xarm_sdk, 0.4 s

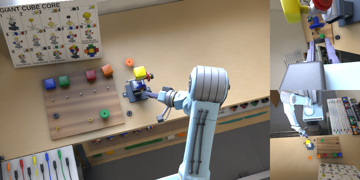R 511 -23 173, 56 70 -44, -2 -52 -86, 24. Base. Camera 82 234 1336, 36 -16 -92, -28 -96 6
arm.set_servo_cartesian([510.7, -23.3, 173.5, -117.0, -16.1, -30.7])
arm.set_gripper_position(289)
base.move(0.0, 0.0, 0.0)

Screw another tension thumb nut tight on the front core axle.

arm.set_servo_cartesian([512.1, -23.1, 173.6, -116.2, -16.4, -31.4])
arm.set_gripper_position(132)
base.move(0.0, 0.1, 0.0)
